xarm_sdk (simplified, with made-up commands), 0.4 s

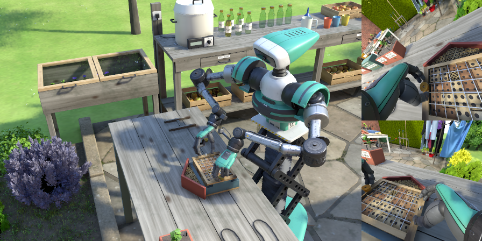R 424 -91 97, 21 46 -86, 95 -30 8, 52, tips 16 14 124, 24 80 125, 6 80 125, -10 40 66, -21 39 60. L 484 102 100, 0 -1 -100, -99 -13 0, 34, tips 15 -23 124, 23 -71 125, 6 -71 126, -10 -41 66, -21 -39 60. Base. Camera 1414 1174 1263, -48 -71 -52, -82 57 -4
right.set_servo_cartesian([423.6, -90.7, 97.1, 174.9, -30.0, 75.2])
right.set_gripper_position(457)
right.move_thumb(15.7, 13.6, 124.5)
right.move_index(23.6, 79.9, 125.1)
right.move_middle(6.4, 80.4, 124.8)
right.move_ring(-9.7, 40.1, 66.1)
right.move_little(-21.3, 39.4, 59.6)
left.set_servo_cartesian([484.1, 102.3, 100.1, 179.7, -0.8, -82.5])
left.set_gripper_position(297)
left.move_thumb(15.1, -22.6, 124.2)
left.move_index(23.2, -71.1, 125.2)
left.move_middle(6.4, -71.1, 125.7)
left.move_ring(-10.3, -40.6, 65.6)
left.move_little(-20.9, -39.3, 59.5)
base.move(0.0, 0.0, 0.0)

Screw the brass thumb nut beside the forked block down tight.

right.set_servo_cartesian([424.1, -91.0, 90.5, 174.4, -29.5, 75.3])
right.set_gripper_position(475)
right.move_thumb(9.5, 11.4, 124.4)
right.move_index(23.5, 79.6, 125.6)
right.move_middle(6.3, 80.4, 125.6)
right.move_ring(-9.8, 40.9, 65.8)
right.move_little(-21.0, 39.3, 60.2)
left.set_servo_cartesian([485.3, 102.5, 99.8, 179.8, -0.3, -77.0])
left.set_gripper_position(298)
left.move_thumb(15.3, -22.5, 124.2)
left.move_index(23.2, -71.2, 125.2)
left.move_middle(6.4, -71.0, 125.7)
left.move_ring(-10.3, -40.6, 65.0)
left.move_little(-20.7, -39.5, 59.0)
base.move(0.0, 0.1, 0.0)
